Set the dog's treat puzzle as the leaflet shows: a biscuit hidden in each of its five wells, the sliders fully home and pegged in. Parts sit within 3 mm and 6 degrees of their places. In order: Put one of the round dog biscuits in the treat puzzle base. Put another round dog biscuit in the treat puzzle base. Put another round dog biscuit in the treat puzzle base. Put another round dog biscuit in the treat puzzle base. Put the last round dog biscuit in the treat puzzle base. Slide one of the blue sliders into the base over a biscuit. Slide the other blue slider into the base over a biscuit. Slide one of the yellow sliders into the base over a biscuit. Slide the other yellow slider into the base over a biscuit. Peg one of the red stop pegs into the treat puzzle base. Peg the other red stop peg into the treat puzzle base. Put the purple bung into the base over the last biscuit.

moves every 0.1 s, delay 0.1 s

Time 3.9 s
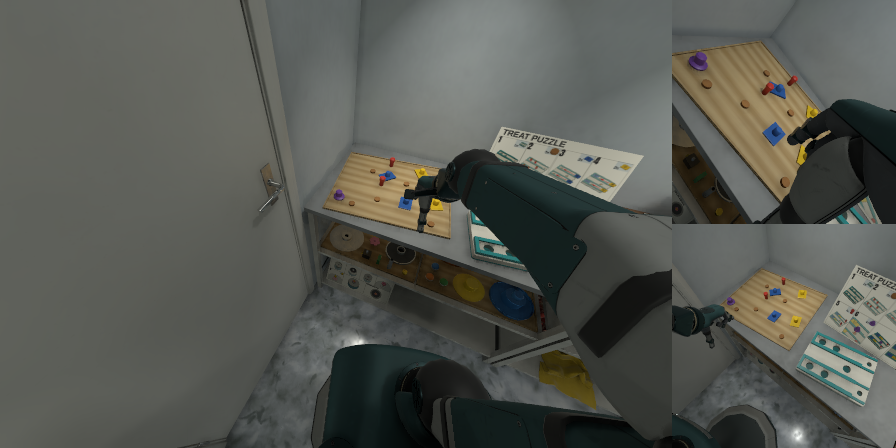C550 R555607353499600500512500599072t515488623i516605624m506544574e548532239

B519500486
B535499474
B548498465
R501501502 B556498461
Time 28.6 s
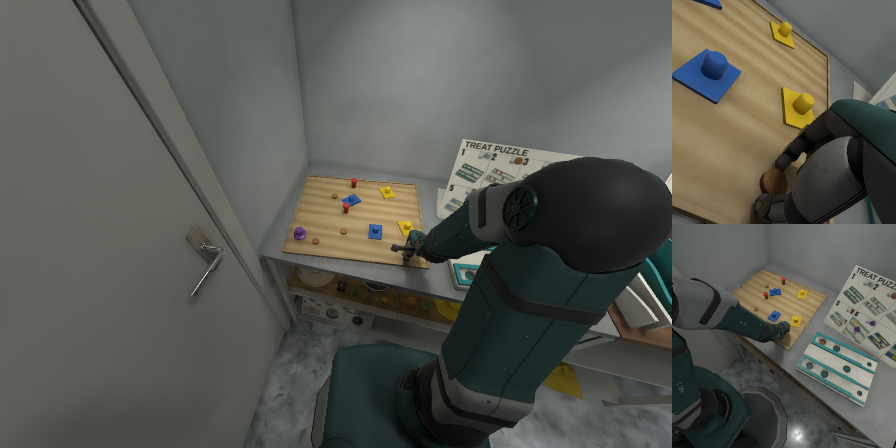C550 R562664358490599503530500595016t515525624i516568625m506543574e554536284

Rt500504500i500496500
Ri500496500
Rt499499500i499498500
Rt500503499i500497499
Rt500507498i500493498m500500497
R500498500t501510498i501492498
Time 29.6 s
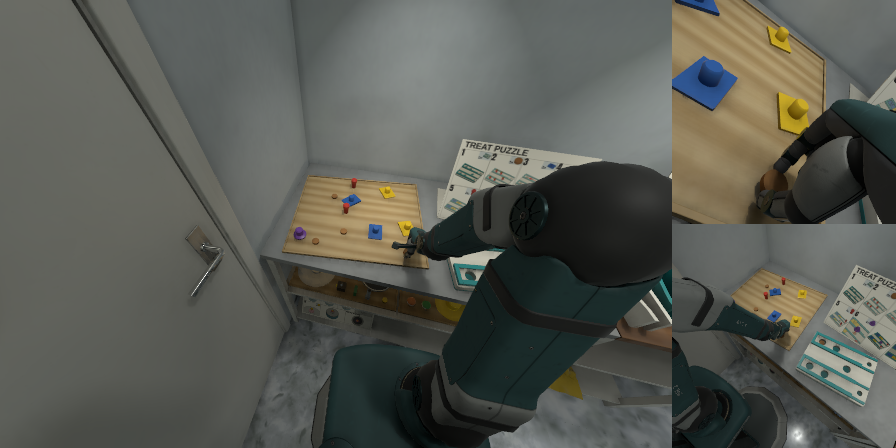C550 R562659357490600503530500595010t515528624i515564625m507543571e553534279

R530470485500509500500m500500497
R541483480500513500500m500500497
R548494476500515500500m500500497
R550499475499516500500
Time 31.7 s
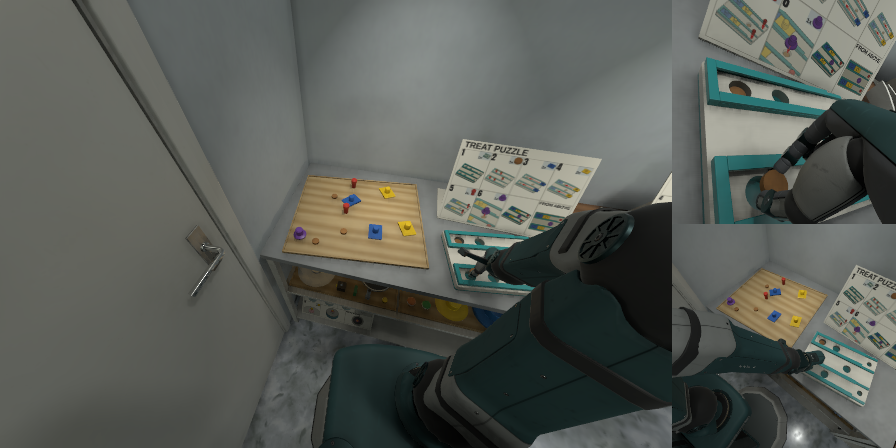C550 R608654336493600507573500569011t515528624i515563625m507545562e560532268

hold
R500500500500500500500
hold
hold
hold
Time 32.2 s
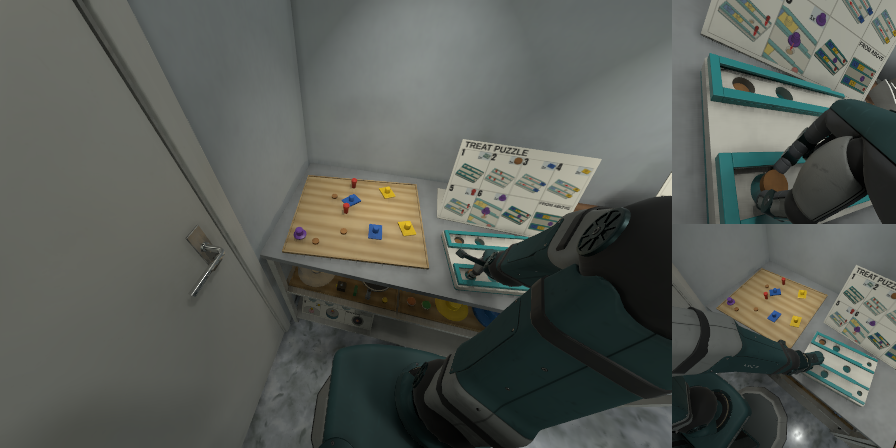C550 R608656336493600507573500569011t515528624i515563625m507545562e561533269

Rt500505499i501495499
Rt501500500i500499500
Rt500498500i500502500
Rt500496500i500504500
Rt500494500i500507500m500500502
Rm500499506
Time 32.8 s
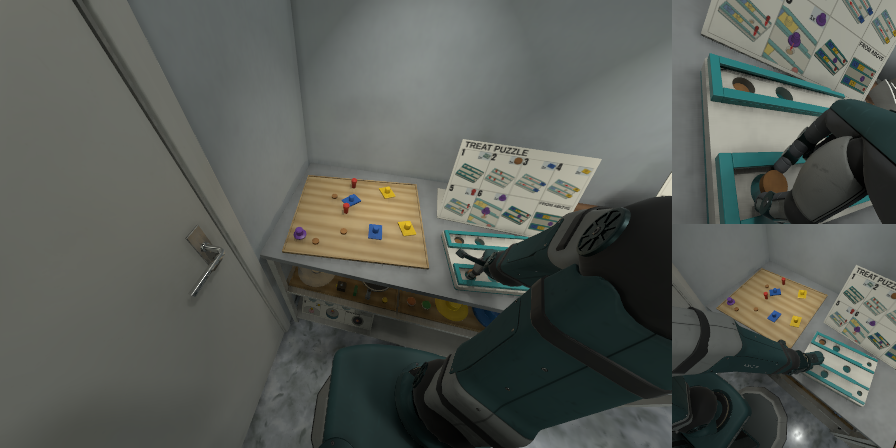C550 R608656336493600507573500569015t515526625i515566625m507545562e561533270

Rt500497500
Rt500499500m500500506
Rm500500506
Rm500500505
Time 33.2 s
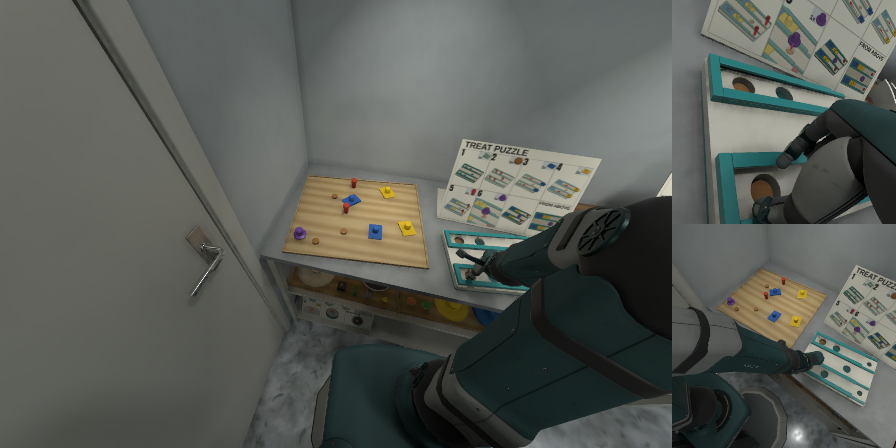C550 R608656336493600507573500569021t515521624i515571625m507544568e561533270

R500493500m500500502
R499481500m499500502
R490476506502499501500
R474481516504498503500
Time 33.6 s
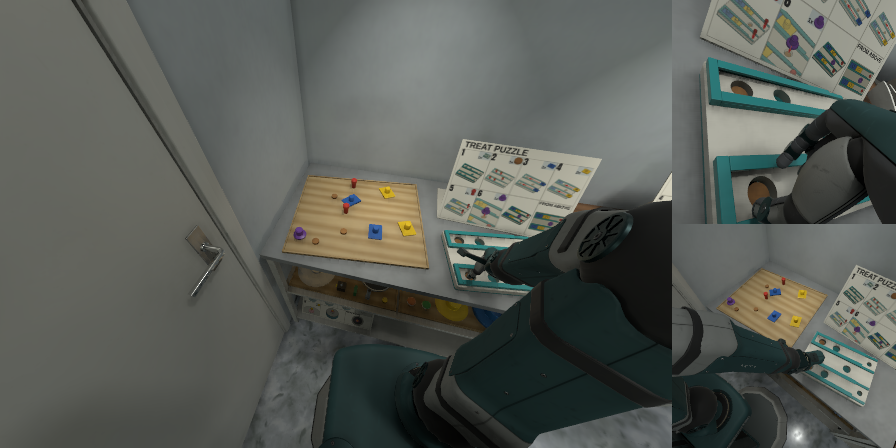C550 R608653336493600507573500569022t515521624i515572625m507544573e558532267

R461490524505496505500m500500501
R453496528505495506500
R449499528506494506500
R447500528506494507500
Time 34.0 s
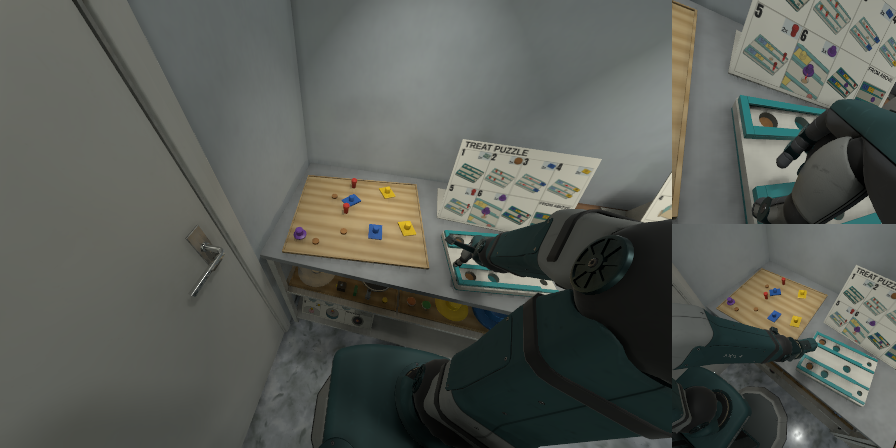C550 R594647344487598512569500572022t515521624i515572625m506544574e554531263

R446501527506494507500
R444501526506493507500
R443501523505493507500
R443501521505493507500
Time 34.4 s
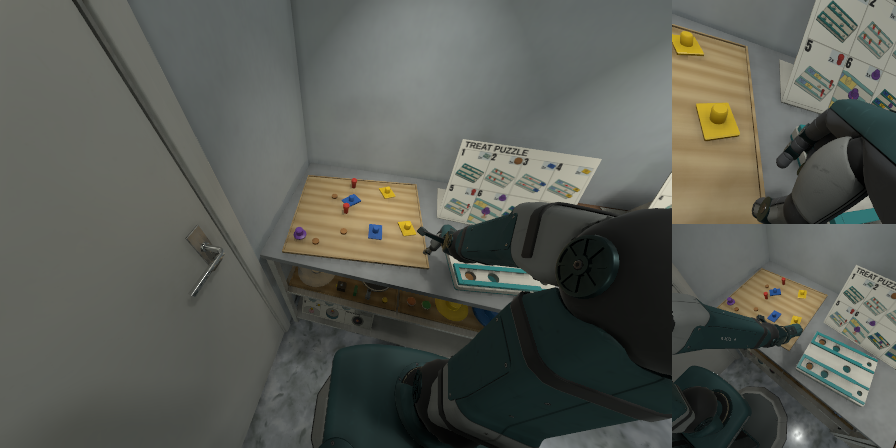C550 R571647356476595519562500579022t515521624i515572625m506544574e552531266

R442501519505493507500
R441501518505493508500
R441500516505493508500
R441500514505493508500
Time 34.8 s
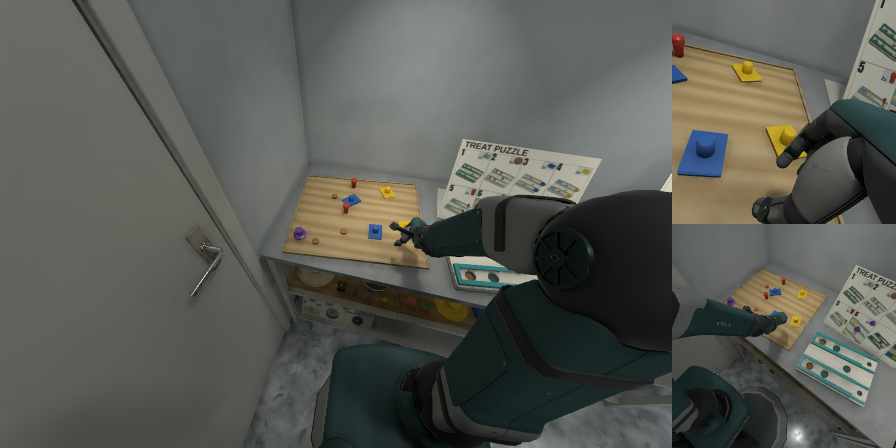C550 R551647362467592521555500584022t515521624i515572625m506544574e551532270

R441501512505493508500
R443501511505493508500
R449501509504494508500
R459501507503496507500
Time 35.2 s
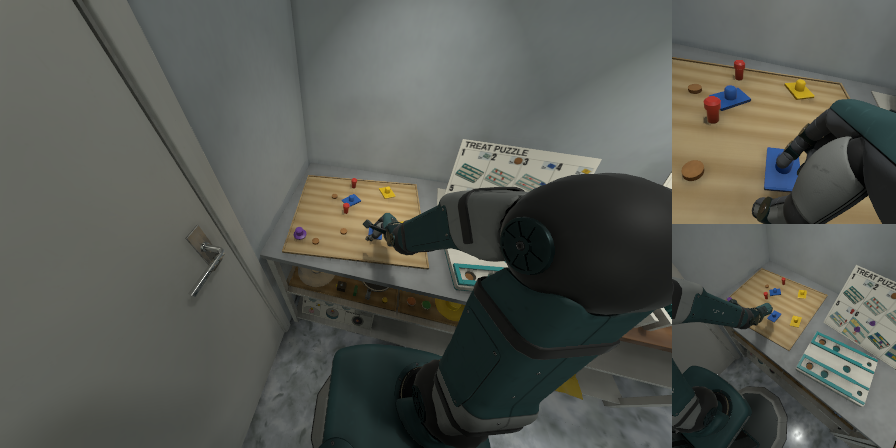C550 R528647367455586523546500589022t515521624i515572625m506544574e547533275

R473501504502497505500
R486500501
hold
hold
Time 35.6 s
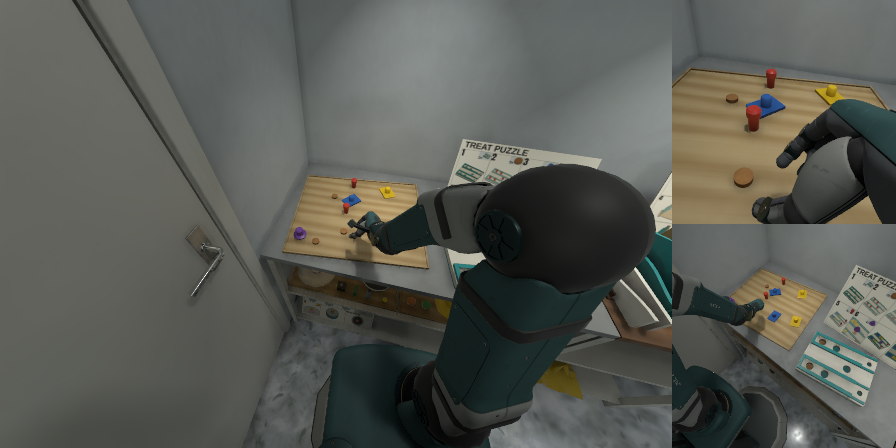C550 R517648369449583524542500591022t515521624i515572625m506544574e544534279

hold
R497507507t500498500i500502500
R495514514
R492521521500499500500i500502500
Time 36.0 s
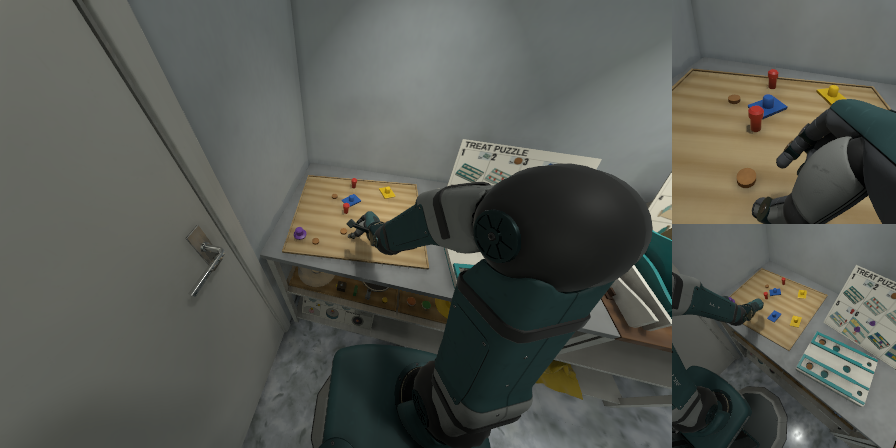C550 R516648370449582524542500591022t515521624i515572625m506544574e544535281

R491524523
R490525522500498500500
R489525518
R490520512501498500500
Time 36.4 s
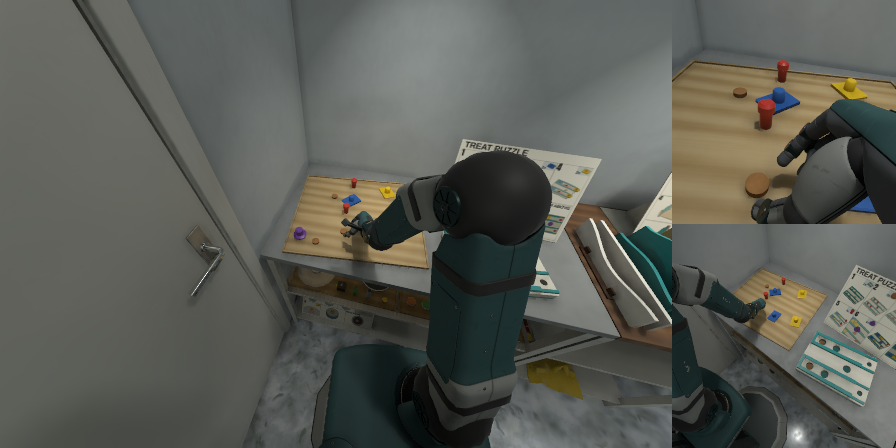C550 R511659379448583522540501591025t515519624i515574625m506544574e539542297

R492515507
R496507503
R499503501500500500500
hold
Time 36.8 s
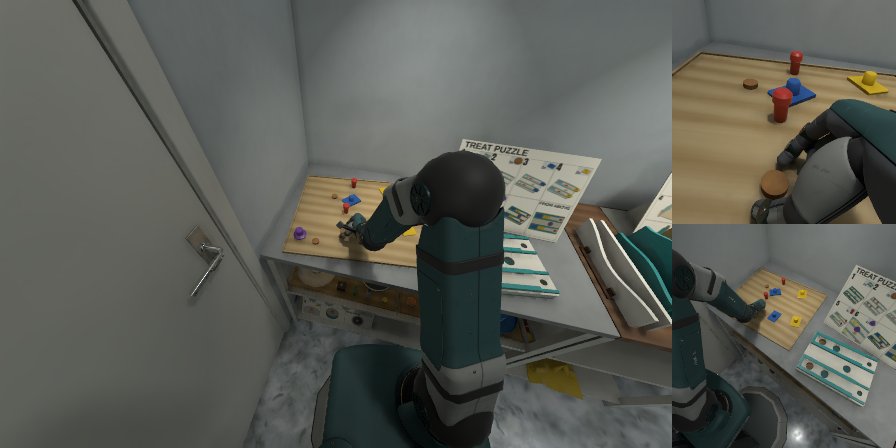C550 R509664382448582522539500592025t516519624i515574625m506544574e538545302

hold
Rt499506500i500495500
hold
Ri500495500
Rt499505500i500495500
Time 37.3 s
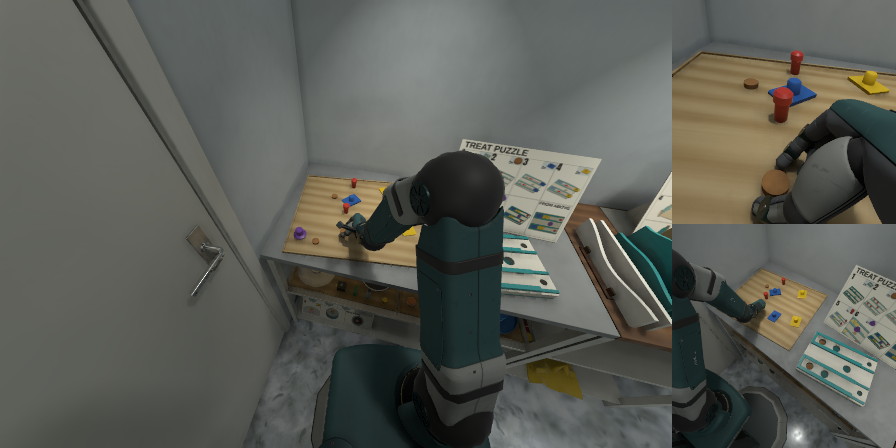C550 R508664382448582522539500592019t516523625i515570626m506544574e538545302

Rt499505500i500495500
Rt499505500i500494500
Rt499506500i500494500
Rt499506500i500494500
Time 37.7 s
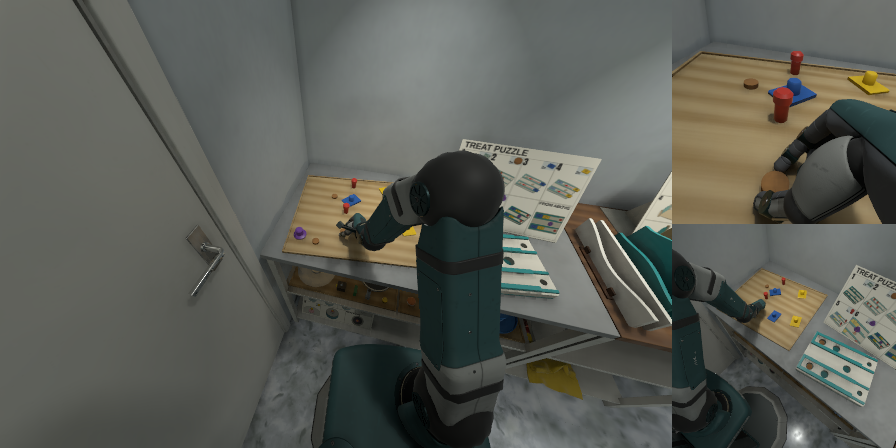C550 R508664382448582522539500592013t517527625i516565626m506544574e538545302

Rt499504499i500496499
Rt499507497i501493497m500500498
Rt499511496i501489496m500500497
Rt499512497
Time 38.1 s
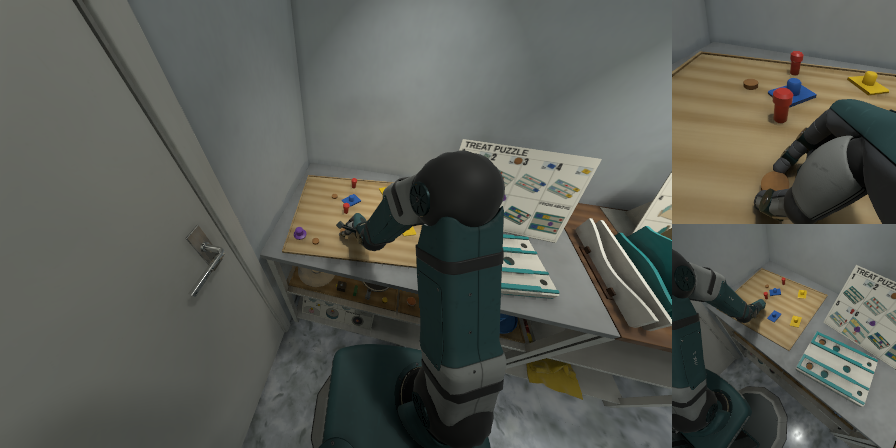C550 R509664382448582522539500592011t517527625i516564625m506544573e538545302

R500493500t499510498i501492498m500500497
R501481500t500511498i502491498m500500497
R506469499500501500500t500510498i501492498m500500497
R515461497500503500500t501506499i501495499m500500497
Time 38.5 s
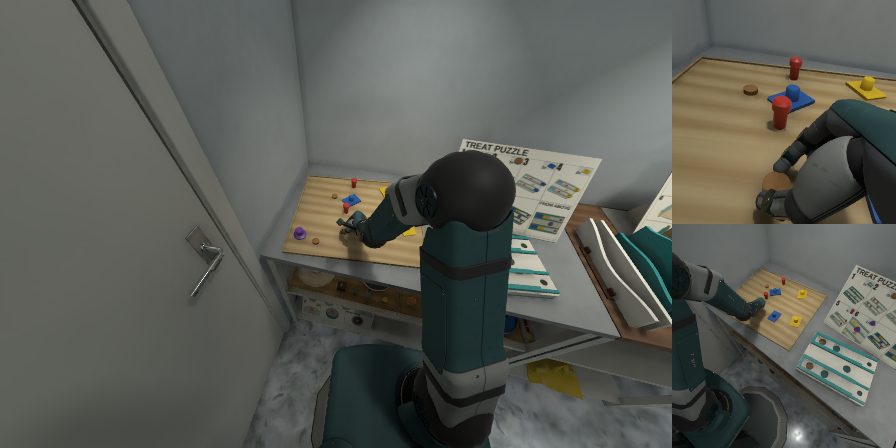C550 R509659382448583522539500592011t515528625i516564625m506544570e538544299

R528465495500506500500t500505499m500500497
R542478493500509500500t501505499m500500497
R551491493500511500500t500506498
R555497493500512500500t501508498i500493498
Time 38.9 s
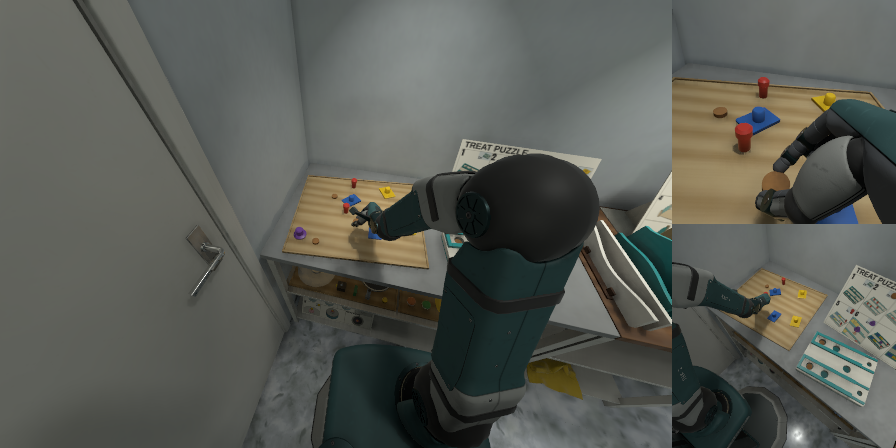C550 R522647380450582527548500588011t516528625i516564626m506544566e544537287

R556500492500512500500t501509498i501492498m500500498
R557500492500513499500t501510498i501491498
R558501492500513499500t501511497i501490497m500501498
R558501492499513500500
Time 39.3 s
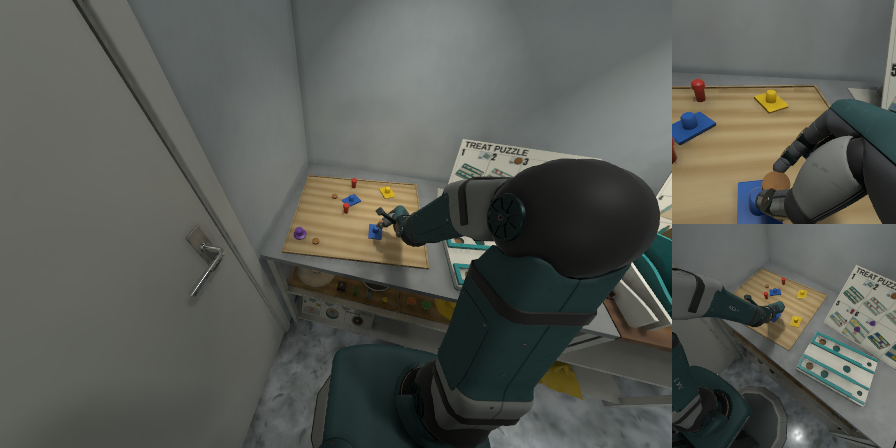C550 R544647378456582536563500578011t516528625i516564626m506544564e549535282

R558501492499514500500m500501499
R558500492500514499500
R558500492500513499500
R558501492500513499500
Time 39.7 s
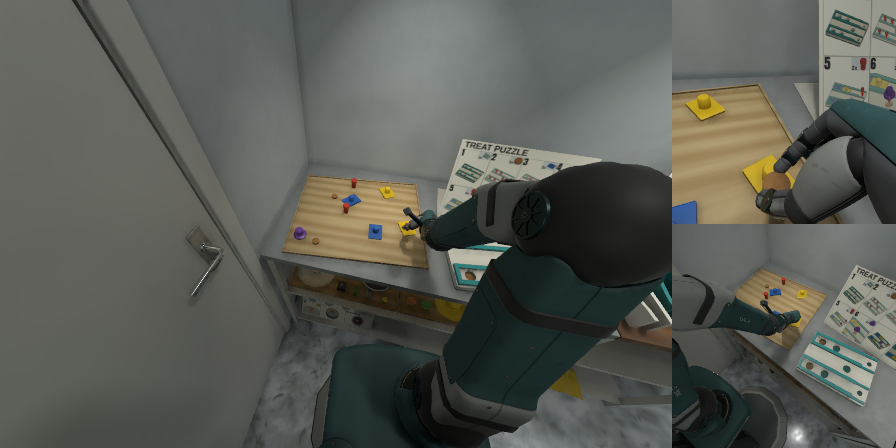C550 R567647375463582543576500565011t516528624i515563625m506545563e554535281

R558501491500513499500
R559501491500513499500
R559500491500513500500
R559501491500513500500
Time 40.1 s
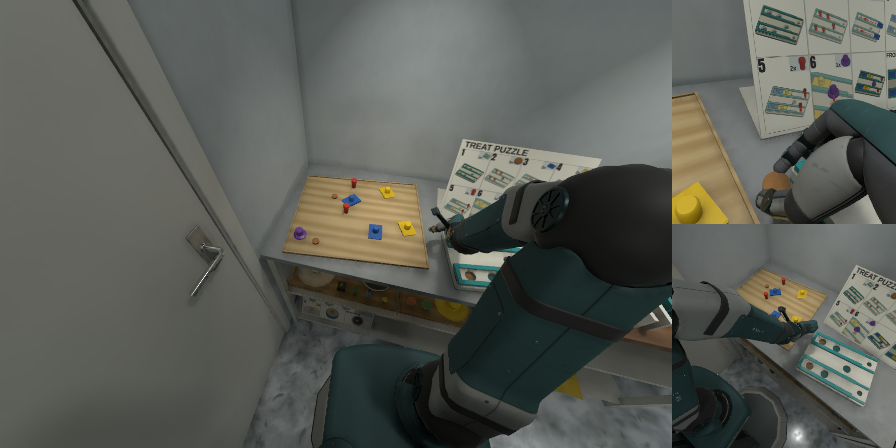C550 R592647372473582550588500548011t516528624i515563625m506545563e561535281

R559501491500512499500
R559501491500512499500
R557502491500511500500
R554505491500510500500
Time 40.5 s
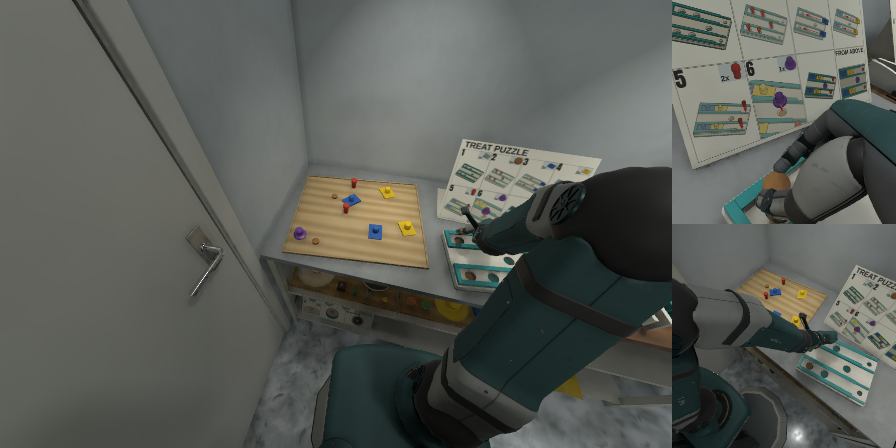C550 R612647370480582553594500535011t516528624i515563625m506545563e566537282

R545510493500508499500
R531516495500506499500
R518516496
R508509497t501507498i501493498
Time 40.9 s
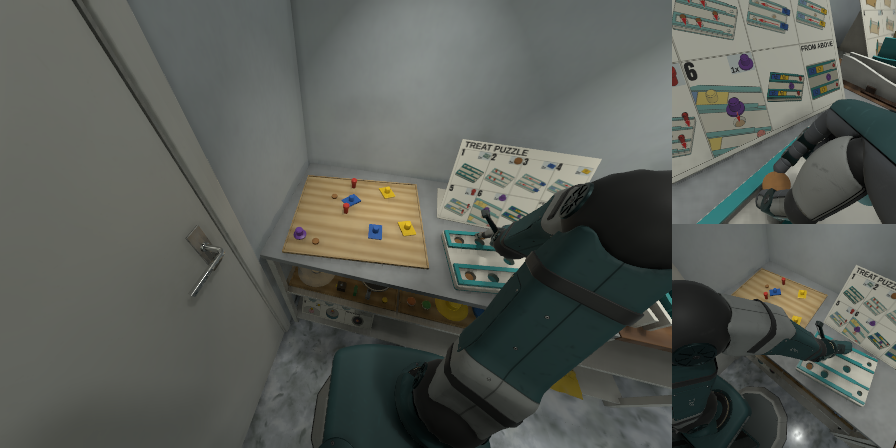C550 R627652368485582555597500525011t516529624i515563625m506545563e573540286

Rt501505499i501496499m500499501
Rm500499502
hold
R501504501m500500502
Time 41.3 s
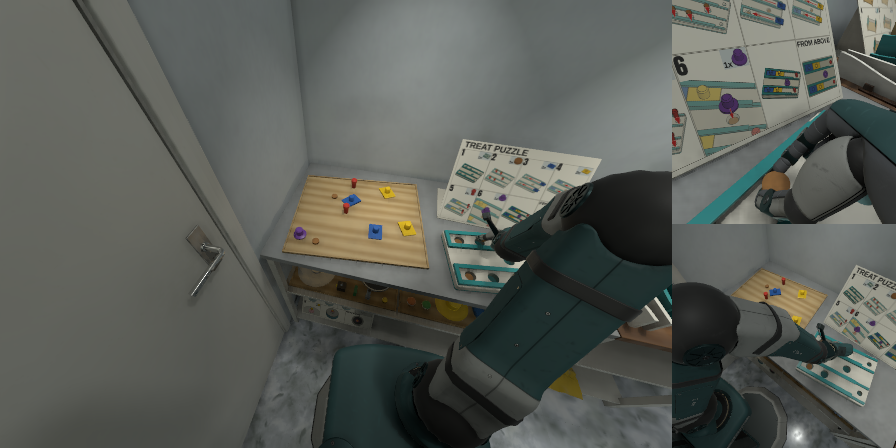C550 R629653368486583555597500525011t516528624i516564625m506544564e575541288

R502510502
R502514503
R502514502
R501509501
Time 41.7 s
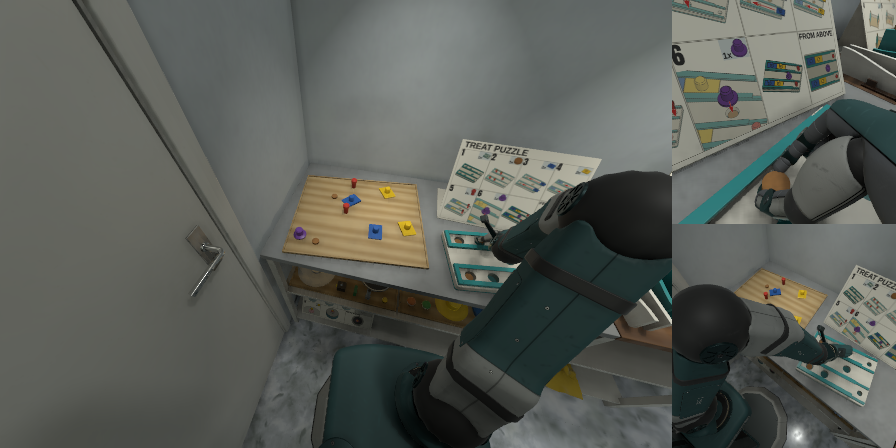C550 R629658369486583555597500525011t516528624i516564625m506544566e578544291

hold
hold
hold
R499500499
hold
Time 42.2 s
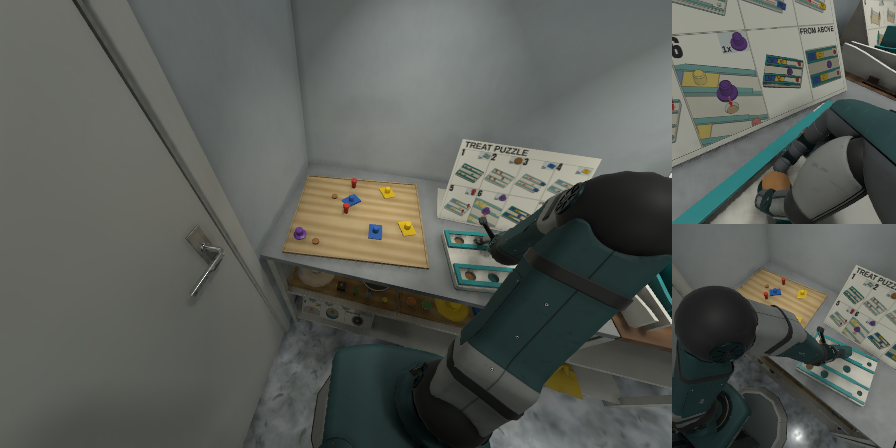C550 R630659369486583555597500525011t516528624i516564625m506544566e579545292

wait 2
Rt500502499i500497499
Rt500499500i500499500
Rt500498500i500502500
Rt500496500i500505500
Rt500494500i500508500m500500502
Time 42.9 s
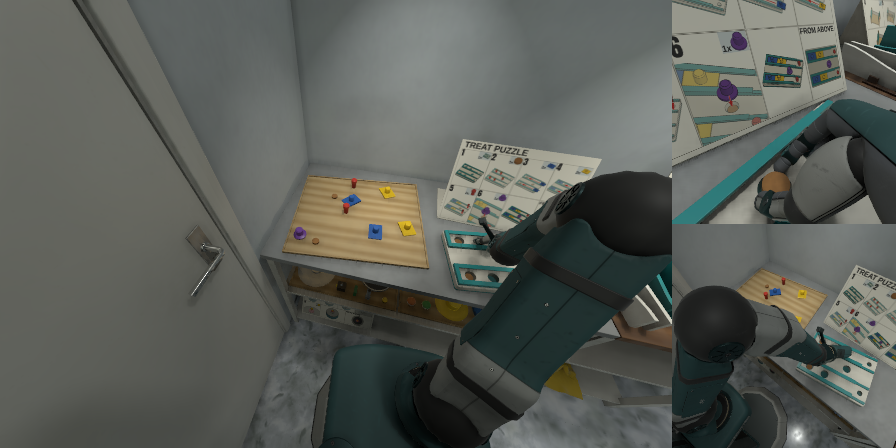C550 R629659368486583555597500525014t516526624i515565626m506545566e578544292

Rt500495500i500506500m500499505
Rt499498500
Rm500500505
Rm500500504
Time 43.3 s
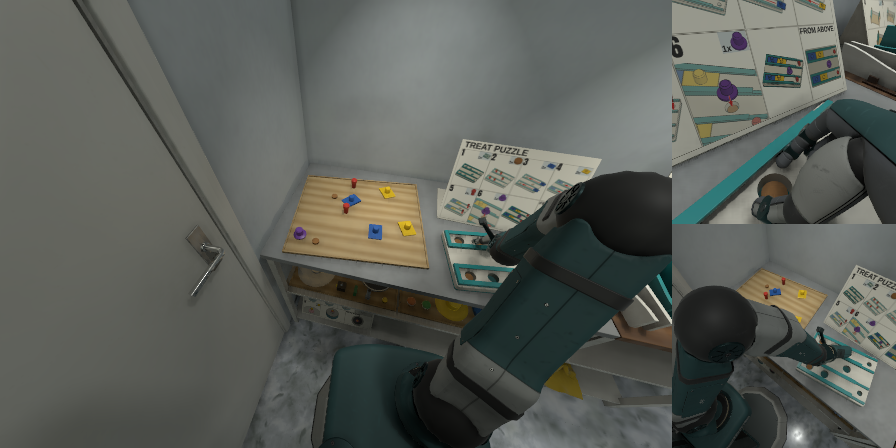C550 R629659368486583555597500525021t516521624i515572625m506544570e578544292

hold
R500493500
R499481500m500500501
R491474500500498500500
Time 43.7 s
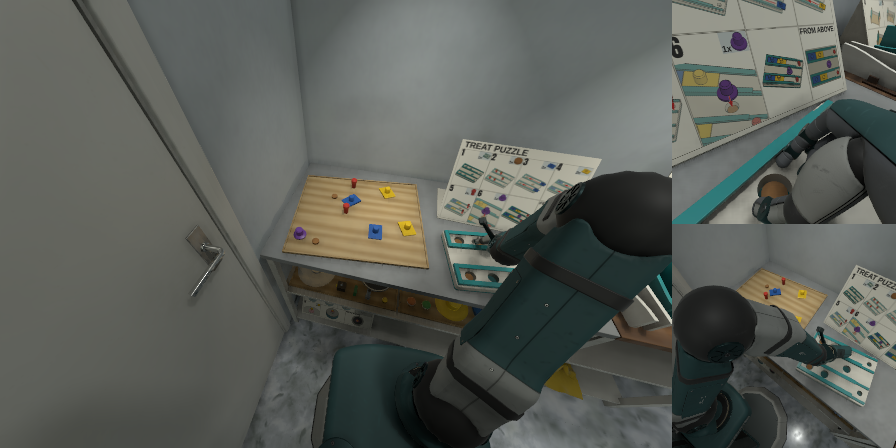C550 R629658368486583555597500525021t515522624i516572625m506544574e578544291

R476473499499495500500
R461480499498492500500
R450490499498490500500
R446498500498489500500
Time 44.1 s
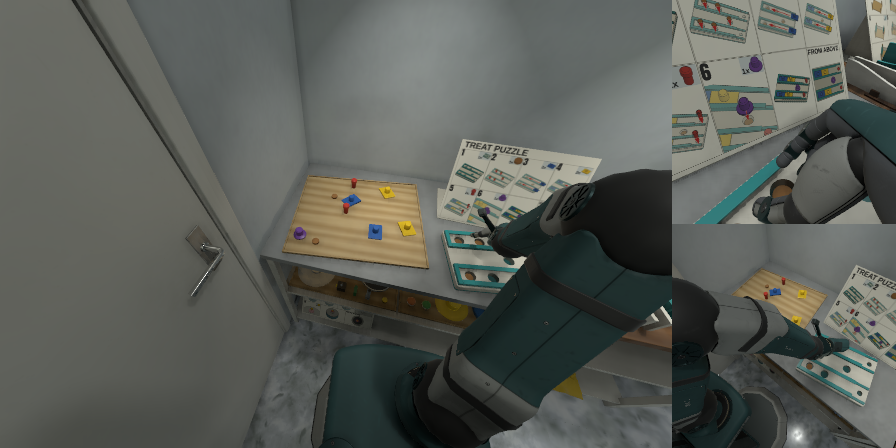C550 R621648368484583553595500530021t515522624i516572625m506544574e570538284

R444500501498488499500
R443500501498487499500
R442500501498486499500
R442500501497486499500
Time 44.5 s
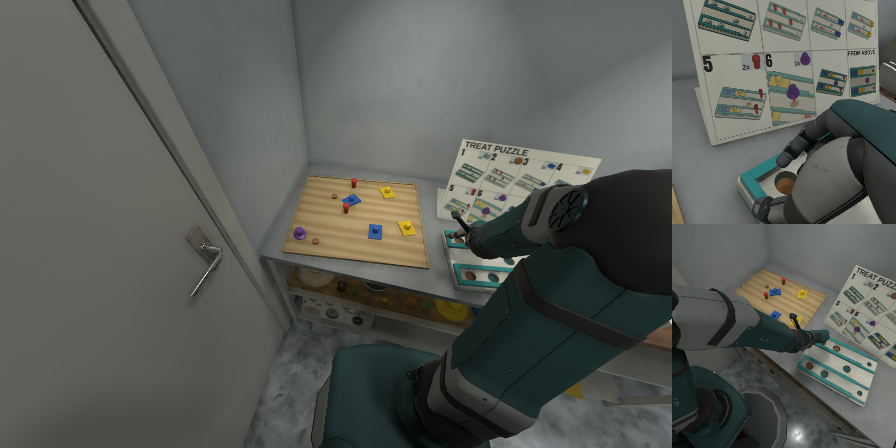C550 R599647367477585547589499546021t515522624i516572625m506544574e562535279

R441500501497485500500
R441500501498485500500
R441500501498484499500
R441500501498484499500
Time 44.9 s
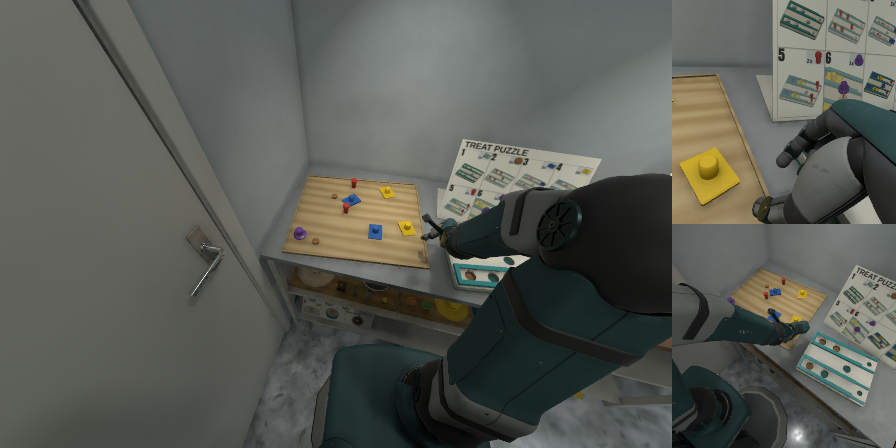C550 R576647366469587539578500563021t515522624i516572625m506544574e555533275

R441500501499484499500
R440500500499483499500
R440500500498483499500
R440500500498483499500
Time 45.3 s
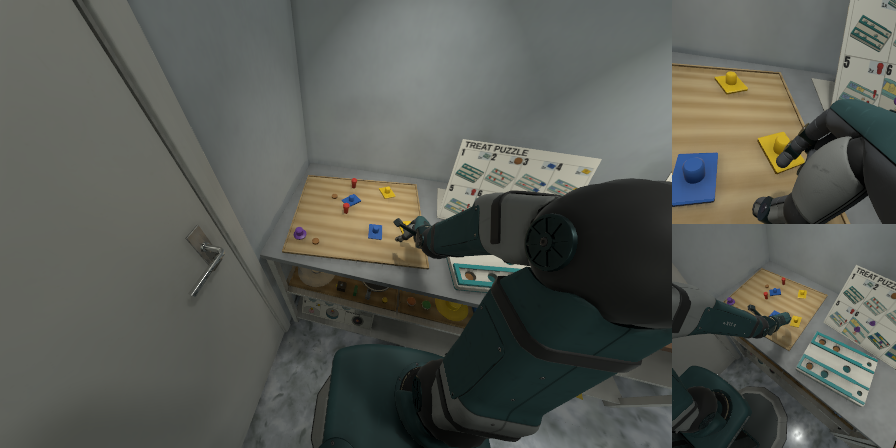C550 R554647365464588529562499579021t515522624i516572625m506544574e551532272

R440500501499483499500
R439500500499483499500
R439499500499483499500
R440499499499483498500
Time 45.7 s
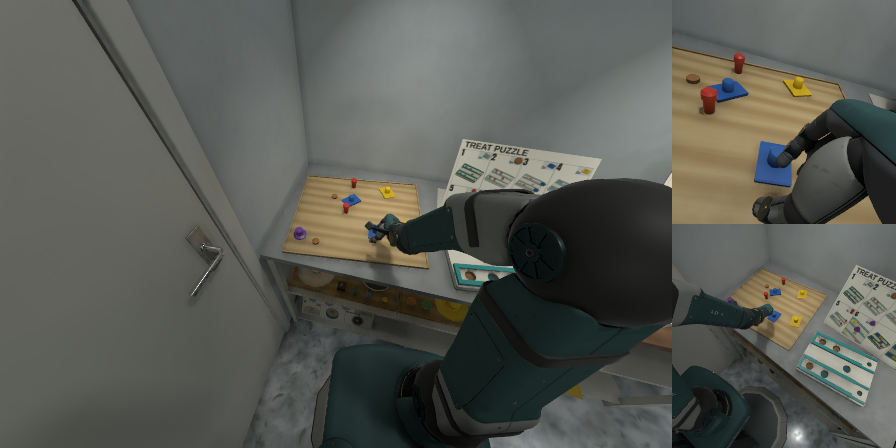C550 R531647364460590518542500591021t515522624i516572625m506544574e547532273

R440500499499483498500
R440500499500484499500
R442500499500485499500
R449500499500487499500
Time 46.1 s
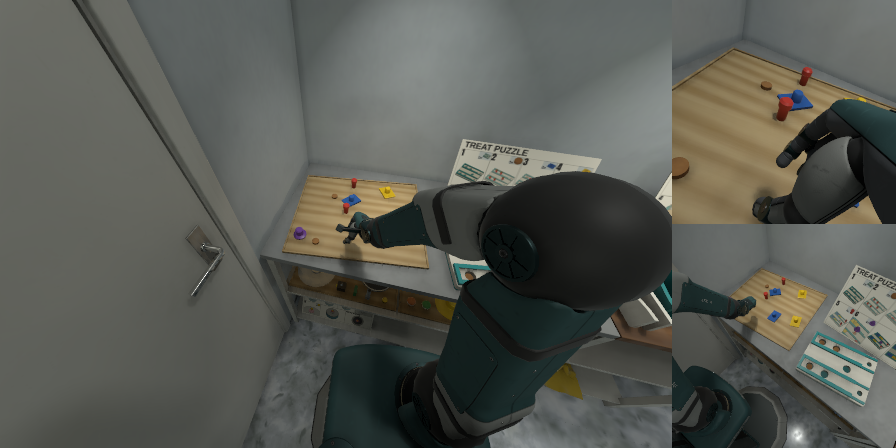C550 R508647364460591508520500598021t515522624i516572625m506544574e543533276

R459500499500490499500
R472500498500494500500
R486500498500497500500
hold
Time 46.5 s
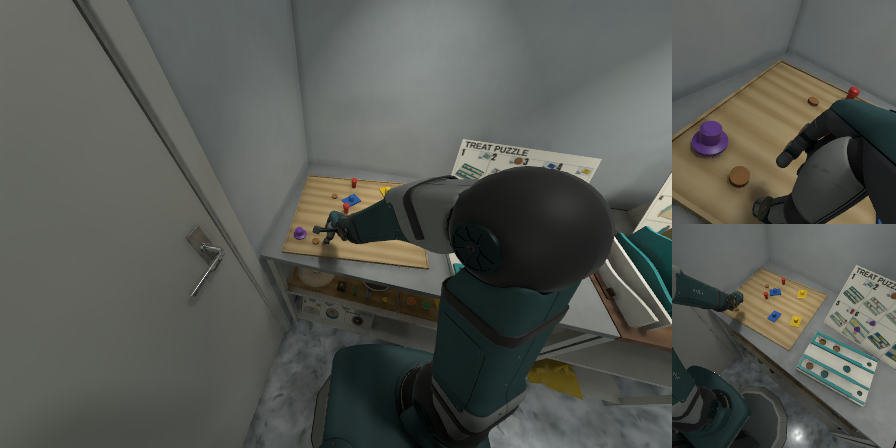C550 R492647363461592502505500600021t515522624i516572625m506544574e538535279

R498500500
hold
R497505503t500497500i500502500
R493514509
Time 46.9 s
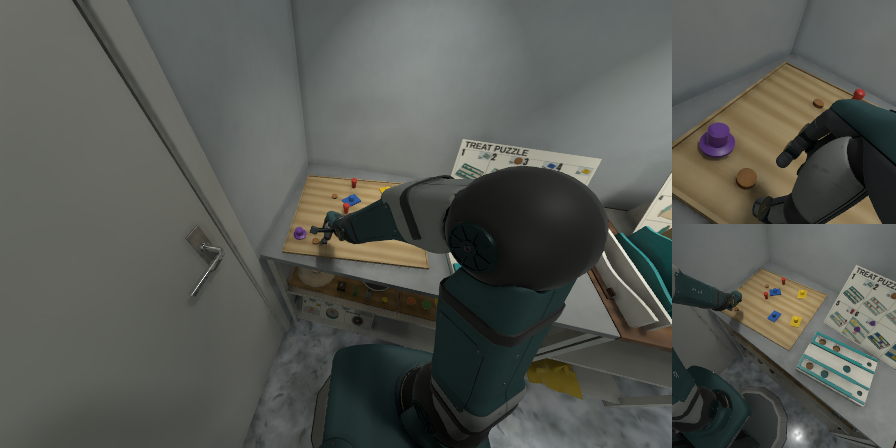C550 R491647363461592502504500600021t515522624i516572625m506544574e538535279

R488525515500499500500t500498500
R484532519500498500500
R485532515
R488526509500499500500
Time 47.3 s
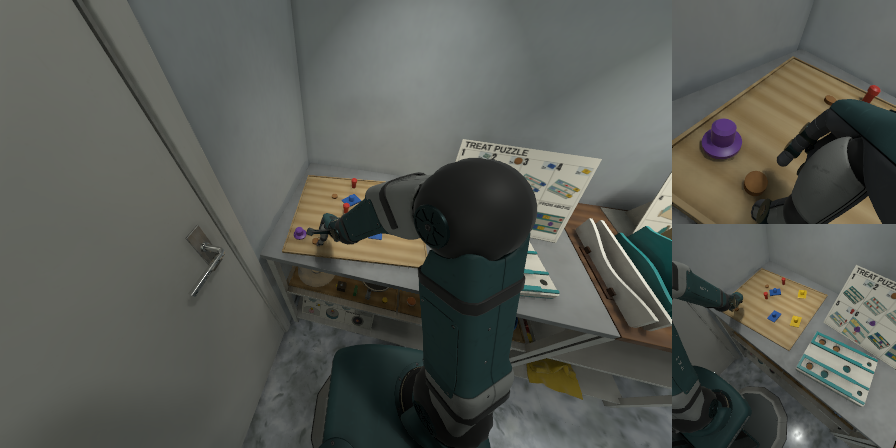C550 R486656368461592501503500600024t515519624i516574625m506544574e533540290

R493517504
hold
R499502500
hold
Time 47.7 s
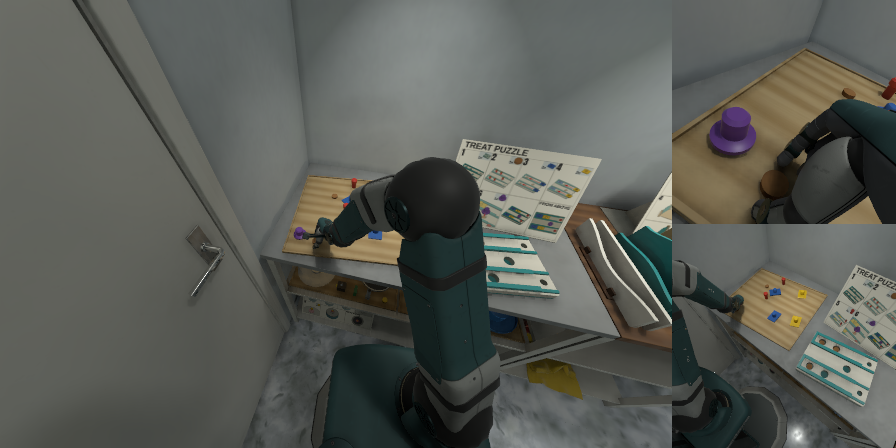C550 R483664371461592500501500600024t515519624i516574625m506544574e528544297

hold
R500500500500500500500t500506500i500495500
hold
Ri500495500
Rt500505500i500495500
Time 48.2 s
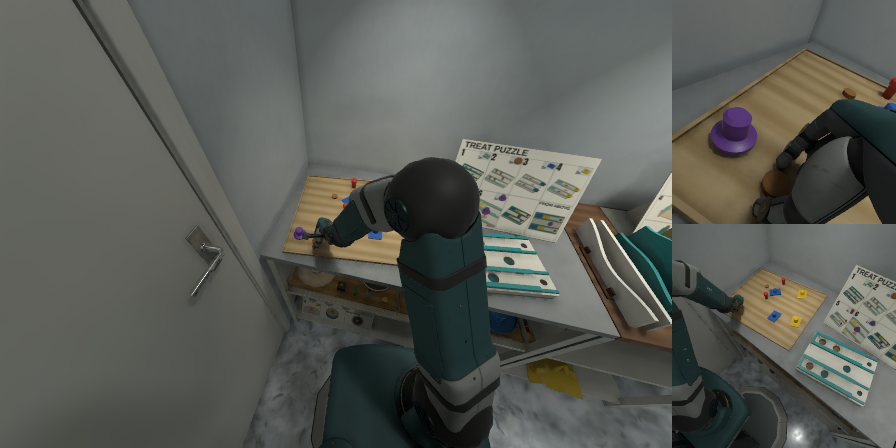C550 R482664371461592500501500600019t515523624i516571626m506544574e528544297

R501500500t500504500i500495500
Rt500504500i500495500
Rt500504500i500495500
Rt499501500i499498500
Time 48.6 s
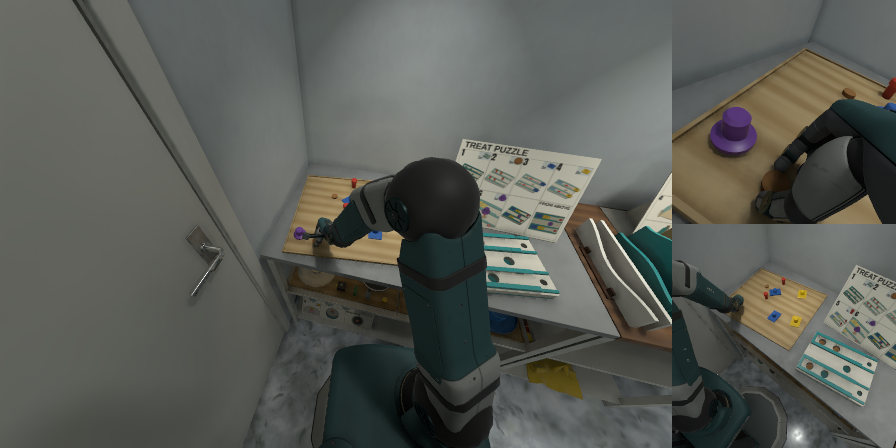C550 R482664371461592500501500600012t516527625i516566626m506544574e528544297

Rt499505498i500495498m500500499
Rt500509497i501491497m500500497
Rt501511497i502490497
Rm500500497
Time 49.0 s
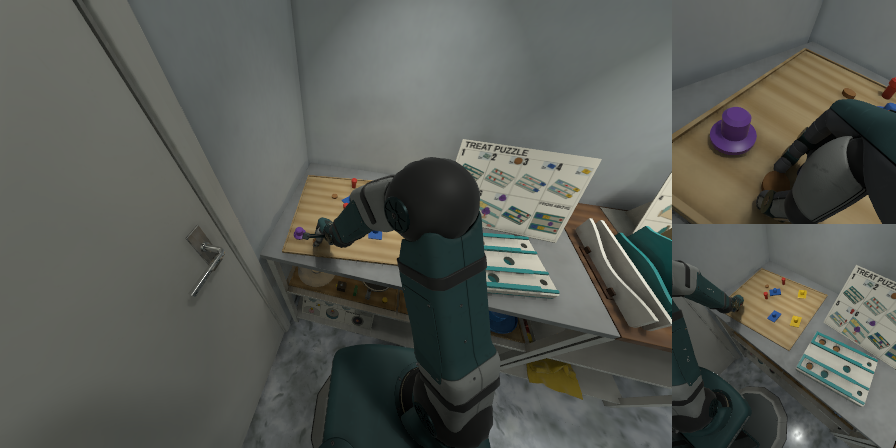C550 R482664371461592500501500600011t515528624i515564625m507544572e528544297

R500493500m500500497
R500480500m500500497
R506467500500501500500m500500497
R517459499500503500500
